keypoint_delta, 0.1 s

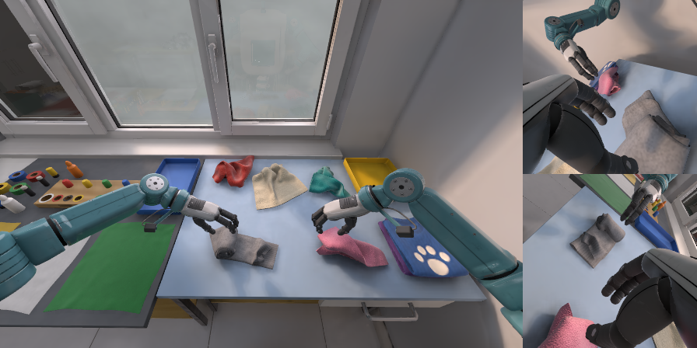R 198 485 286, 0 100 0, -98 0 21, 40, tips 15 19 124, 21 74 125, 4 75 126. L -119 514 305, 37 93 -4, -92 37 11, 58, tips 15 -11 125, 21 -84 126, 4 -84 125. Base. Head 0 43. Camera 1303, 0 68 73, 100 0 0

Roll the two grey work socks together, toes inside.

R500500500495500501504500499t500500500i500500500m500499500 L500501499495501500504498501t500501500i500500500m500500500 B500500500
